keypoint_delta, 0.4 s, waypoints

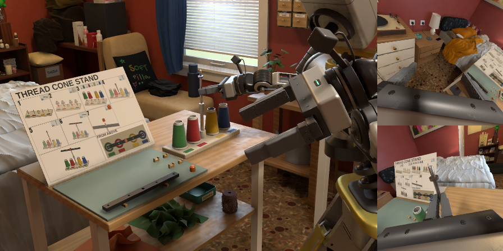R 33 416 1475, -93 21 29, 30 0 96, 7. L 80 224 576, -88 46 10, 5 -12 99, 110. Base. Camera 1407, -1 34 94, 100 4 0

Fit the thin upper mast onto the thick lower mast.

R501510500502500506498500494 B500500500
